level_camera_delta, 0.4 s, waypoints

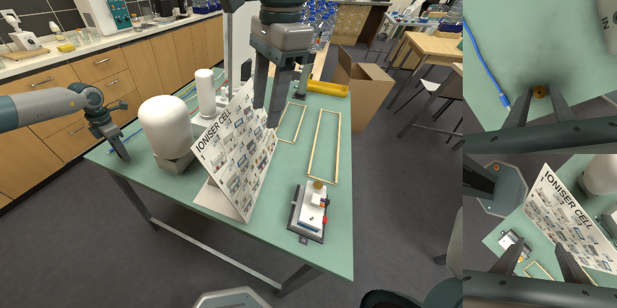R 75 216 344, 0 100 0, -27 0 96, 68. L -438 517 501, 1 100 0, 78 0 -63, 40. Base. Camera 1334, 0 71 70, 100 0 0

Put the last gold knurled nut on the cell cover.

R500500500 L500497500500499500476 B500500500
